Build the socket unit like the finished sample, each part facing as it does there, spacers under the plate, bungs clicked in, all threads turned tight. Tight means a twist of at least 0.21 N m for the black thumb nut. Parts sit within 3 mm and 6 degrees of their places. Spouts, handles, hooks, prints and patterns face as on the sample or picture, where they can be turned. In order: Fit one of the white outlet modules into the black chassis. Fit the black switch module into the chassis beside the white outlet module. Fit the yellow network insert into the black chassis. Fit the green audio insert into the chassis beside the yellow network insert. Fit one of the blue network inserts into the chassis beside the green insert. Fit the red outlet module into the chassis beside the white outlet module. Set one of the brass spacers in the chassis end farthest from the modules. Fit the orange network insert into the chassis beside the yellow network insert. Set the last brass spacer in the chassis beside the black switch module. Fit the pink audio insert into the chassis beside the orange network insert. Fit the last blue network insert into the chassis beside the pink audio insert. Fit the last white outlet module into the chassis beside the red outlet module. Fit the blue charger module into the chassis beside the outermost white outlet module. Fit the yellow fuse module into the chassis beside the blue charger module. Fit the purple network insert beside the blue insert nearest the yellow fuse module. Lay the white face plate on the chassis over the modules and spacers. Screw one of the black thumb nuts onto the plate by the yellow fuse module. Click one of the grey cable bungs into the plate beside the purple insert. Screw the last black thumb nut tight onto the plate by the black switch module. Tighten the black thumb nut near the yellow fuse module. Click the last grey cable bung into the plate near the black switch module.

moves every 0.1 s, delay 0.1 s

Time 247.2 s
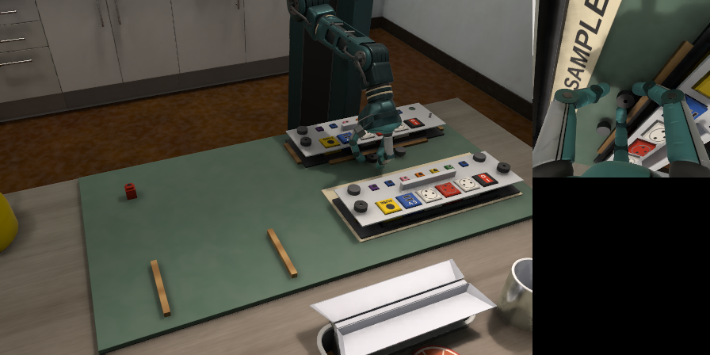C537 R564669490501600500467500594038t500473652i524514653m476514652e525596562

R499500503t500505500i495497500m504498500
Rt500502499i497498498m502499498
Rt500507497i490494495m508495495
Rt500511495i484491491m516491492
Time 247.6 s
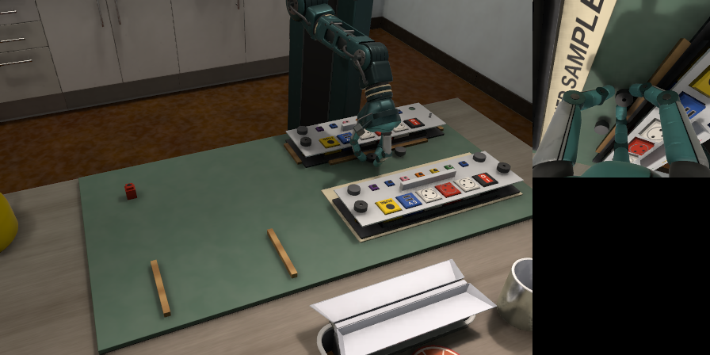C537 R564669491500600500467500594027t500481652i520511653m480511653e525596563

Rt500513493i480488488m520489489
Rt500510495
Rt500508496m520489489
R500498500i480489489
